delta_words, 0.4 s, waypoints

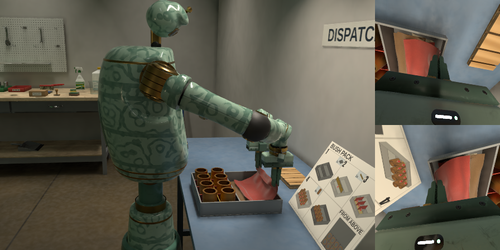R 348 529 1203, 0 100 0, -99 0 -11, 3. L 324 531 1401, 0 100 0, 99 0 10, 2. Base. Camera 634, 0 24 97, 100 -1 0

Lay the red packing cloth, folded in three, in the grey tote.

R left 6 down 24 near 1 tipnear 1 tipleft 8 close 3 L left 7 down 23 away 1 tipnear 1 tipleft 8 close 2 B500500500
